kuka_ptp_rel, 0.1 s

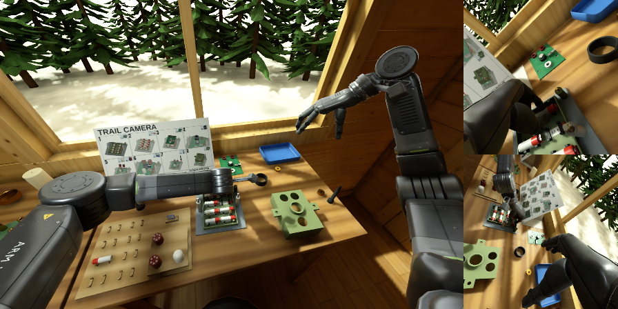R joints 65 55 -16 83 91 -110 -38, 461 -391 287, 0 0 -100, 50 87 0, 96, tips 15 -12 123, 21 106 124, 4 106 125, -13 107 122, -28 104 102. L joints 82 6 -100 90 41 -76 91, 490 -79 24, 0 -1 -100, -100 5 0, 1, tips 16 -35 124, 17 -57 125, 7 -45 63, -10 -43 56, -22 -42 51. Torso joints 294. Base. Camera 96 -22 566, 74 -17 -65, -22 -98 1

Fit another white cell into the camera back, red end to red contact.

R: PTP_REL {A1 -0.01, A2 0.01, A3 0.01, A4 0.05, A5 0.01, A6 0.00, A7 0.03}
L: PTP_REL {A1 -0.03, A2 0.03, A3 -0.01, A4 0.04, A5 -0.05, A6 0.01, A7 0.02}
L: GRIP(0.6)
L: SET_thumb({thumb_x -0.2, thumb_y 5.8, thumb_z 3.0})
L: SET_index({index_x -0.9, index_y -5.5, index_z 3.3})
